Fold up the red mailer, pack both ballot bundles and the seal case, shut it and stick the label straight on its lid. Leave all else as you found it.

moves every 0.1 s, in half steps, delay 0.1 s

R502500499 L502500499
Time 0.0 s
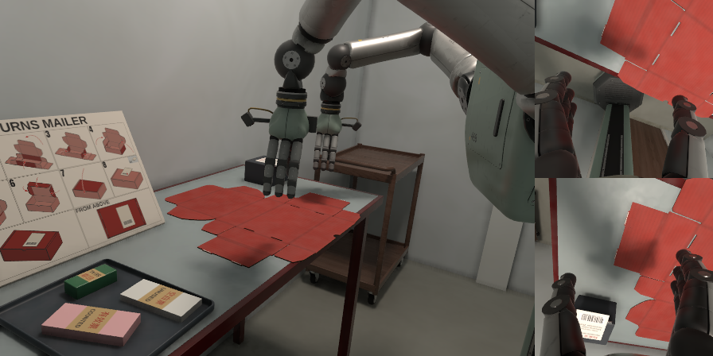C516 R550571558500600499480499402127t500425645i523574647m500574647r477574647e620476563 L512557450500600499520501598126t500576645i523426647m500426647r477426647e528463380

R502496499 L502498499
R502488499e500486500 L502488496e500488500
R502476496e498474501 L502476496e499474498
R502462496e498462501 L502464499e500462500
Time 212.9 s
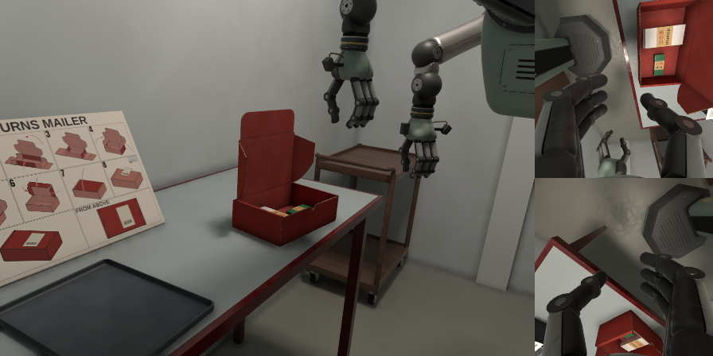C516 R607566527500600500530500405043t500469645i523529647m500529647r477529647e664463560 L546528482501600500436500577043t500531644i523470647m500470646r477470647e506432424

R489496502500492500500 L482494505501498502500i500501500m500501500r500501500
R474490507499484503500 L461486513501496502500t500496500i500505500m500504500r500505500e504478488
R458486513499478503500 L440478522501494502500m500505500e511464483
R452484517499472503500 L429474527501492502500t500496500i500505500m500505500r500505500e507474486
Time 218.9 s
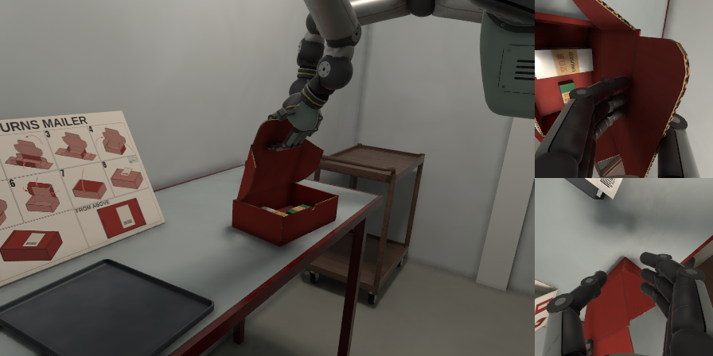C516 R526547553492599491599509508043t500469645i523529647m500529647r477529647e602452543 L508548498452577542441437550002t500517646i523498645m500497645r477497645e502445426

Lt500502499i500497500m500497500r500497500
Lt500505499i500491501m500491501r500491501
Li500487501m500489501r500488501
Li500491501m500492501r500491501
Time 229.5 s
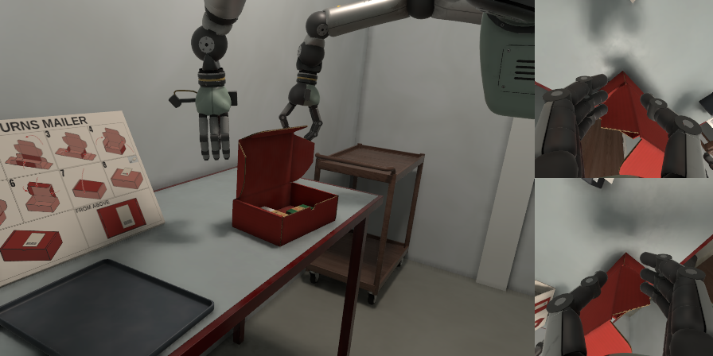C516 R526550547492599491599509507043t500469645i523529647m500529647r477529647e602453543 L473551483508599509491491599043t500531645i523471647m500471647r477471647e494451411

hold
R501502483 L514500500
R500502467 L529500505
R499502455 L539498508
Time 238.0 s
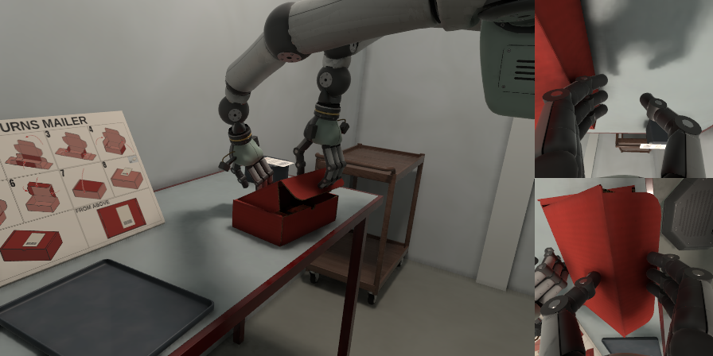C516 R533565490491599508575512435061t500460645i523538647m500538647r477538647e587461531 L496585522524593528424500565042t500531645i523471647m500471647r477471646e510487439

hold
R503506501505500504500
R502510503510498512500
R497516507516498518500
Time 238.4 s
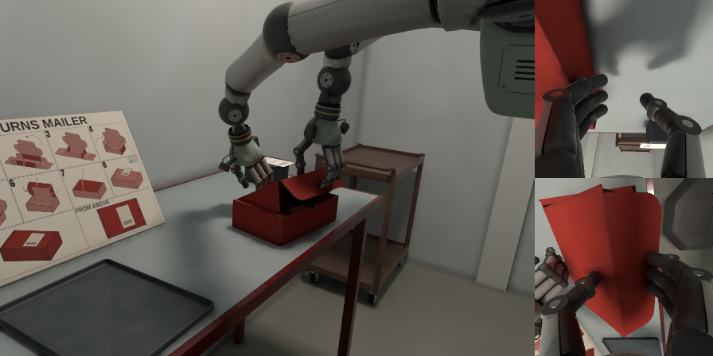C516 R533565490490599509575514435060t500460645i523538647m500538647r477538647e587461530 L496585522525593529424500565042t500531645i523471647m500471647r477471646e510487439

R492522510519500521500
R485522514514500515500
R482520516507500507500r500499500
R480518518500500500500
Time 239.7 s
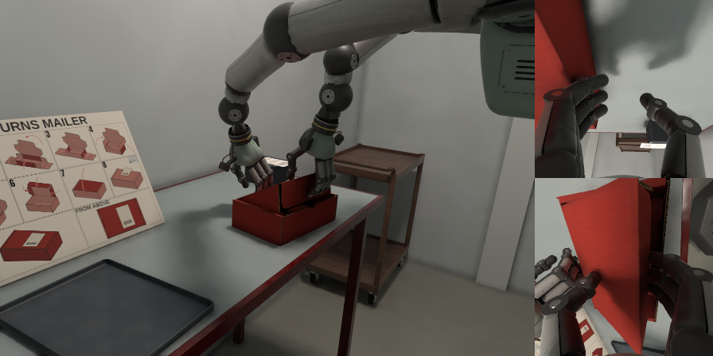C516 R527572496477595520572530438061t500460645i523539647m500539647r477539647e585465529 L496584522525593529424500565042t500531645i523472647m500471647r477471646e510487439

R510522493499500498500t500501500e495510496
R515520490490500488500e501508502
R517516486481500479500t500503500r500498500e502508506
R514510489481500479500t500508500i500497500m500498500r500497500 Li500496500
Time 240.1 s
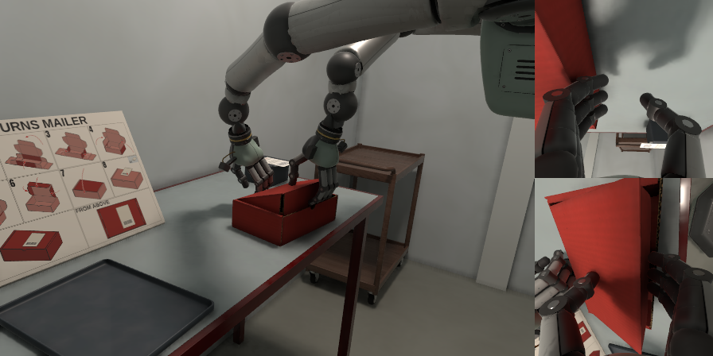C516 R529576494477596519573530438064t500457645i523539647m500538647r477539647e585467529 L496584522525593529424500565042t500531645i523472646m500471647r477471646e510487439

R509510492482500480500m500498500 Li500497500
R507508496484500482500t500509499 Li500500501
R507510496485500484500t500509499i500497500m500497500r500497500 Li500502500
R505512497486500483500t500510499i500496500m500496500r500496500
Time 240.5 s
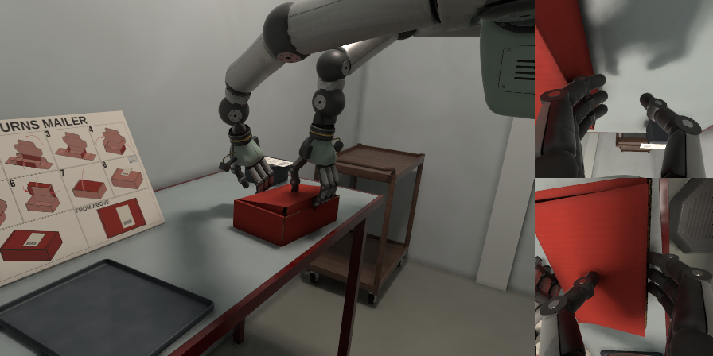C516 R531578493491599508576512436061t500459645i523537647m500537647r477537647e585469529 L496585522525593529424500565042t500531645i523468647m500471647r477471646e510487439

R502514496487500484500t500507500i500498500m500498500r500498500
R502510496492500491500t500498501i500502500m500502500r500502500
Rt500495501i500504500m500504500r500504500
Rt500494501r500503500
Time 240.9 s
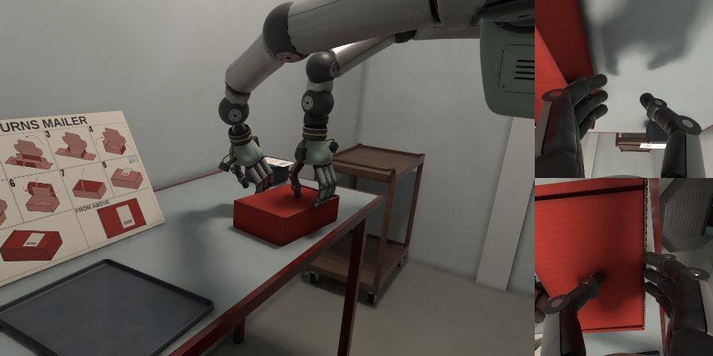C516 R531579493500600500576500435052t500465645i523535647m500535647r477535647e585471528 L496584522525593529424500565042t500531645i523470647m500471647r477471646e510487439

Rt500494500
R502502499t500501500i500498500m500498500r500498500 L499498498t500499500i500502500m500502500r500501500
R502484499t500505500i500494500m500494500r500494500 L485482503t500496500i500505500m500505500r500505500
R506462501t500509500i500491500m500491500r500491500 L471462502m500505500
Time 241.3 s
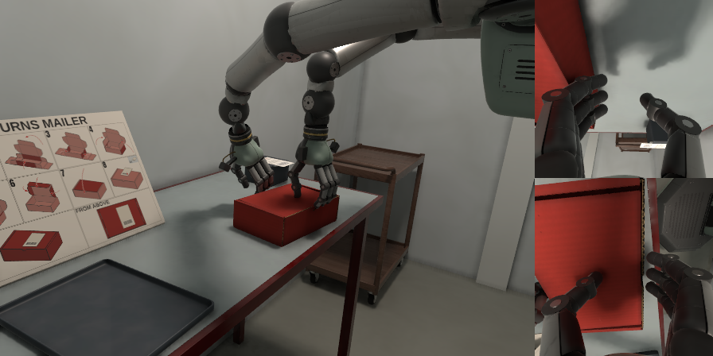C516 R532579492500600500576500435058t500463645i523537647m500537647r477537647e585471528 L496584522525593529424500565042t500531645i523470647m500471647r477471646e510487439

R524444511t500512500i500489500m500489500r500489500 L467440483t500496500i500505500m500505500r500505500
R546444520499500498500t500512500i500488500m500488500r500489500 L473426458t500496500i500505500m500505500r500505500
R563454528t500502500i500498500m500498500r500498500 L480422439496500505500t500496500i500505500m500505500r500504500
R571468532t500507498i500496499m500496499r500495499 L495430434491500508500t500496500i500505500m500505500r500504500
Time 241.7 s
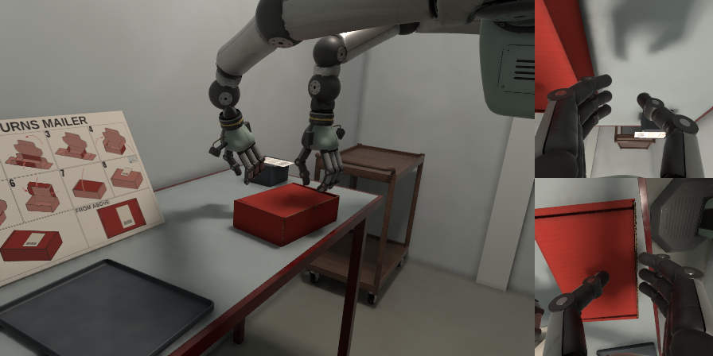C516 R537569495501600499576499435035t500473645i523526647m500526647r477526647e589464534 L489572519524593529424500565031t500526645i523476646m500477647r477477646e505480435

R576474536t500502500i500497500m500497500r500497500e562472551 L518452436484500515500t500496500i500505500m500506500r500504500
R576474536t500503500i500498500m500498500r500498500e563472545 L540476441478498521500t500496500i500505500m500506500r500504500
R576474536t500507498i500496499m500496499r500496499e565476541 L551490443475498524500t500496500i500505500m500506500r500504500
R572476534t500501501i500498500m500498500r500498500 L552492447475500524500t500496500i500505500m500506500r500504500e503466508
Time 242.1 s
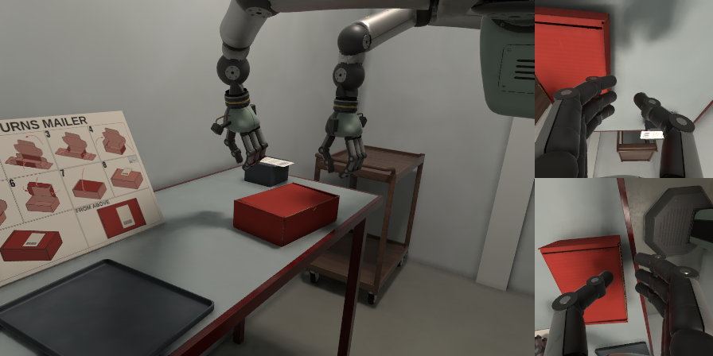C516 R552562503501600499576499435028t500477644i523522647m500522647r477522647e603458545 L491562505513597519424498565021t500522645i523482647m500484647r477481646e496470422

R559480528t500503499i500498499m500497499r500497499 L542496458480500520500t500496500i500505500m500506500r500504500e509462518
R544486519t500498501i500500501m500500501r500500501 L530498469484500515500t500496500i500505500m500506500r500504500e511468521
R523494509 L515502483t500496500i500505500m500506499r500505500e511478517
Rt500498501 L506502494t500496500i500505500m500505499r500505500e507490510
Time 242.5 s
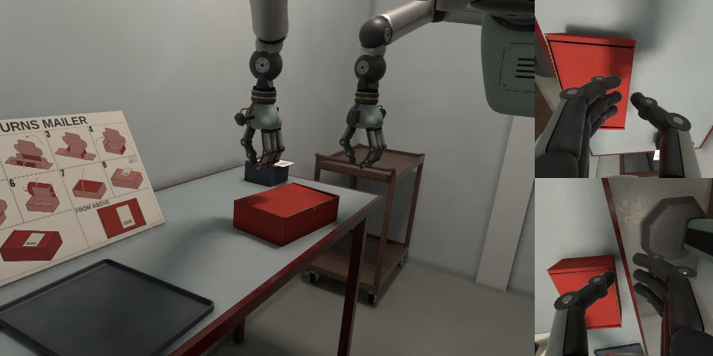C516 R565557509501600499576499435023t500480644i523520646m500520646r477520646e615454552 L499560495498600504424496565009t500518645i523488647m500491647r477486646e497463423

Lt500496500i500505500m500504500r500505500e501498502
L501500497500500500500t500496500i500505500m500502500r500505500
Lt500496500r500505500
R501500502499502503500 Lt500496500r500504500
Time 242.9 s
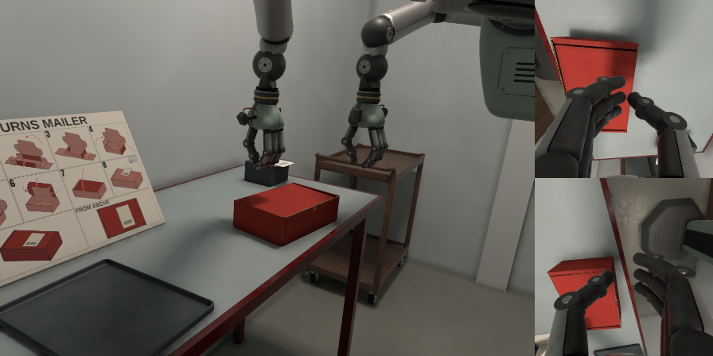C516 R566557509502600499576498435025t500478645i523521647m500521647r477521647e616454552 L500560494497600503424496565000t500513645i523494647m500496647r477492647e498462424

R499500513499514510500 Lt500496500
R494502528498530518500 Lt500495500
R491504542496546527500 Lt500495500
R489504550496556534500 Lt500498499i500502499m500503499r500502499
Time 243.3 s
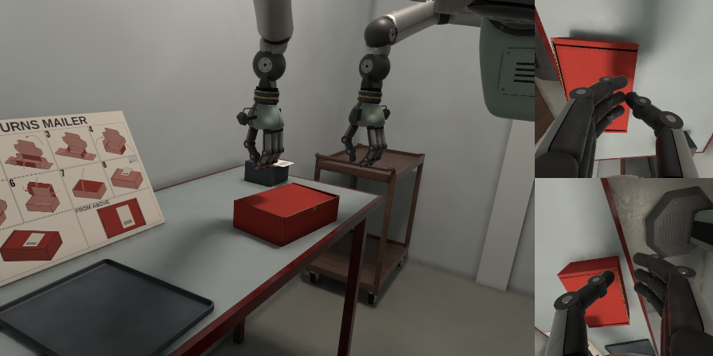C516 R565557512494600499569503427025t500478645i523521647m500521647r477521647e622456554 L500560494497600503424496565000t500510645i523496647m500495647r477495647e498462424

R489502553497560535500e586524525 Lt500497498
R487504554497562535500e576524517
R484504553497562535500e568528513 Lr500501500
R486504552498560537500e564536511
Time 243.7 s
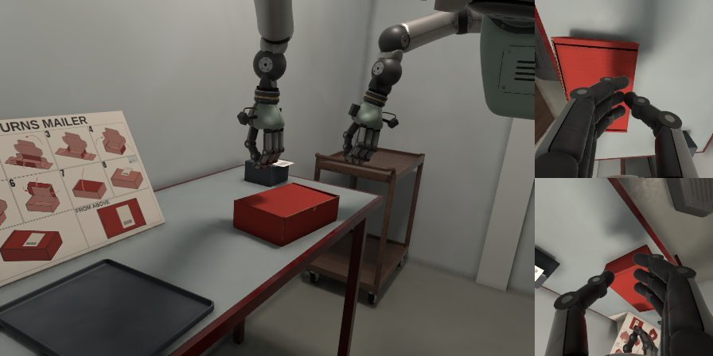C516 R561557524469595503528513405025t500478645i523521647m500521647r477521647e640461560 L500560495497600503424496565000t500509645i523497646m500494647r477497646e498461424

R486502552496560538500e558532508
R486506552493560538500
R484506549491558537500
R481506548487556539500
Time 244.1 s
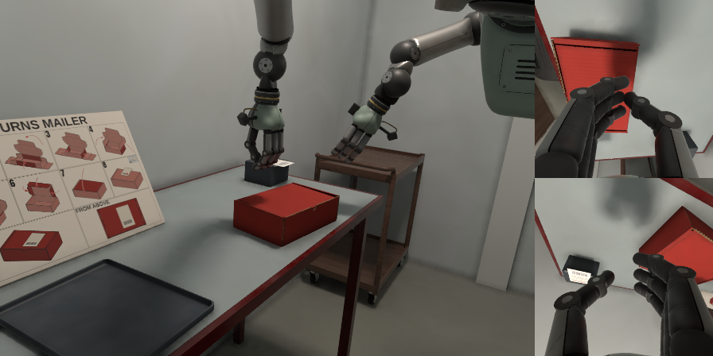C516 R557558536450584519480509403025t500478645i523521647m500521647r477521647e652468561 L500560494497600503424496565000t500509645i523497646m500494647r477497646e498461424

R479508549484554541500
R479508549479550545500
R477508549475546545500e536536493
R477510549471542547500e529534493
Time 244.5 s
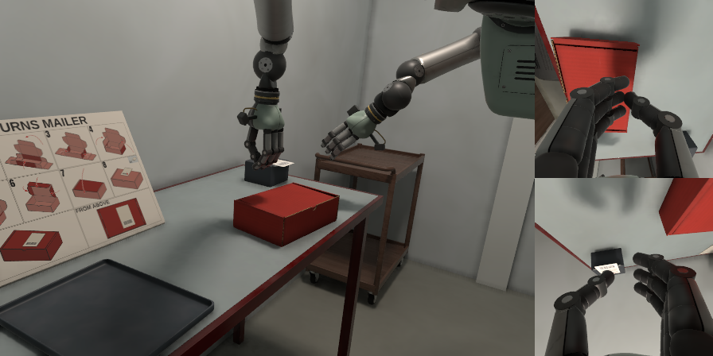C516 R552559547437571532443485420025t500478645i523521647m500521647r477521647e661477560 L500560495497600503424496565000t500509645i523497646m500494647r477497646e498461424

R475510545469538551500e521540491
R476510544467534552500e513542491
R475508542466532553500e499542491
R473510539466530553500
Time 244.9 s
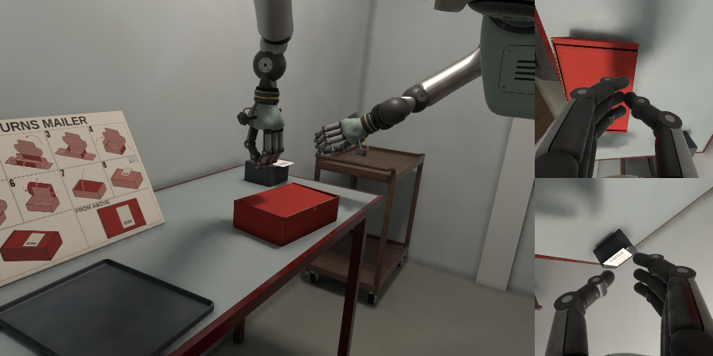C516 R546560558425554538434446448025t500478645i523521647m500521647r477521647e666485559 L500560495497600503424496565000t500509645i523497646m500494647r477497646e498461424

R470512539464528555500
R470512539465528556500
R471510536466528553500
R471510533466526551500e459560481
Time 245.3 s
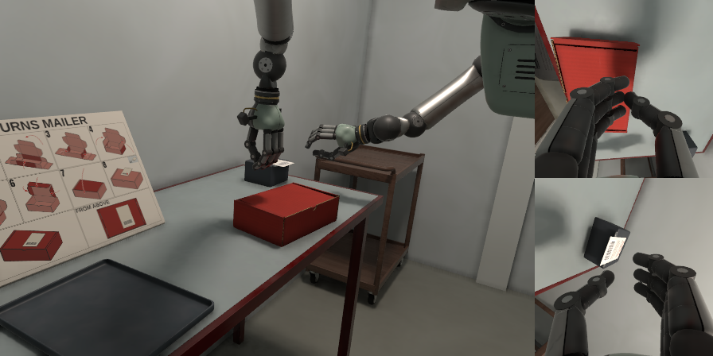C516 R540562568417534544454413482025t500478645i523521647m500521647r477521647e662496556 L500560495497600503424496565000t500509645i523497646m500494647r477497646e498461424

R474508526472522545500e460550483
R483506518480516532500
R491502508489510517500
hold
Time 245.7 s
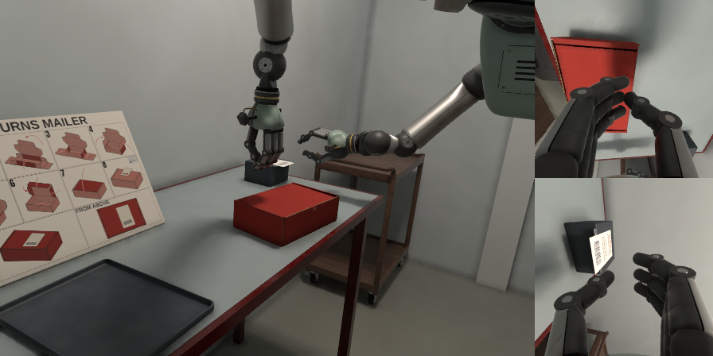C516 R535564575417519552483402508025t500478645i523521647m500521647r477521647e656506553 L500560495497600503424496565000t500509645i523497646m500494647r477497646e498461424

R501500497501500502500
hold
R501502497 L502502499
hold
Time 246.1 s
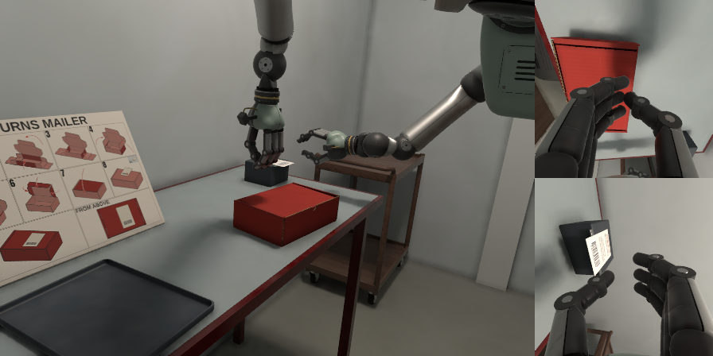C516 R535563575417517553486401509025t500478645i523521647m500521647r477521647e655507552 L500560495497600503424496565000t500509645i523497646m500494647r477497646e498461424

hold
R501500497
R498500497
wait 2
R502500499
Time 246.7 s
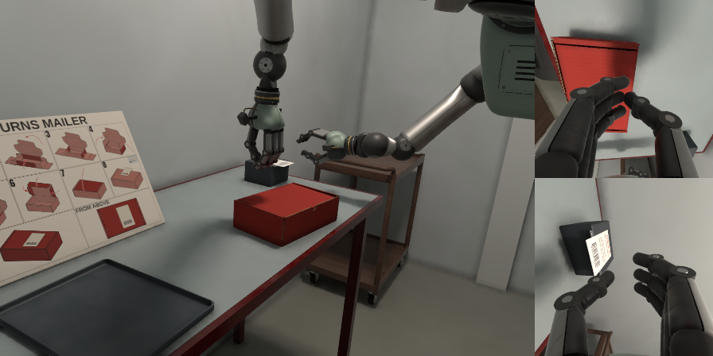C516 R534564575417517553486401509025t500478645i523521647m500521647r477521647e655507552 L500560495497600503424496565000t500509645i523497646m500494647r477497646e498461424

hold
R499512498
R496530501
R491548504
R485562507
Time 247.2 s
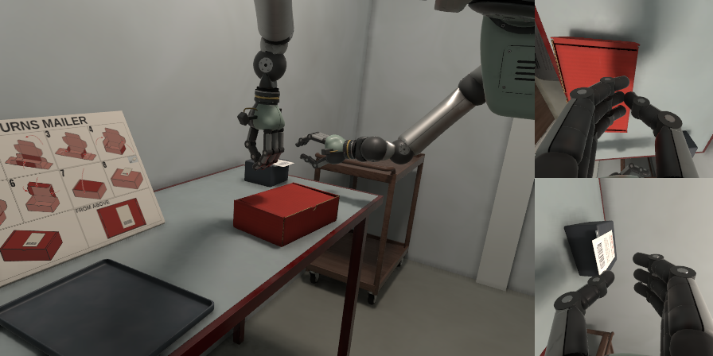C516 R533568576417517553486401509025t500478645i523521647m500521647r477521647e653509551 L500560495497600503424496565000t500509645i523497646m500494647r477497646e498461424

R476566511e455536475
R467552519e449528476
R466532522
R472516516
